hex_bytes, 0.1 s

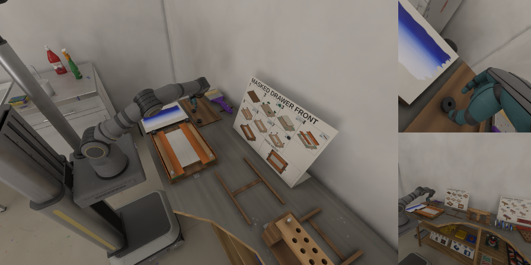R -66 646 875, 0 100 0, -44 0 90, 23, tips 12 14 104, 13 65 106, 5 36 62. Base. Camera 703, -4 71 71, 100 5 0

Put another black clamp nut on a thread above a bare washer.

80180C8558037FD7DEB5F800800800800800800800800800800800800
